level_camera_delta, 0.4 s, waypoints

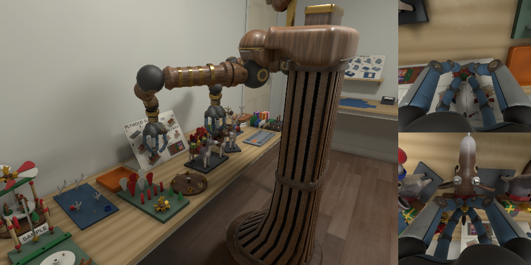R 92 532 1400, 0 100 0, -99 0 -16, 17, tips 0 -17 179, 17 -1 178, 1 19 179, -19 0 179. L -267 599 1295, 1 100 0, 4 0 -100, 34, tips 0 27 178, 27 0 179, 0 -26 178, -26 0 179. Base. Camera 711, -1 35 93, 100 2 0

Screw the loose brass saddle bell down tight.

R500500501500587499486t500507496i489500495m499487493r512499493 L500500500500500500501t500500500i500500500m500500500r500500500 B500500500
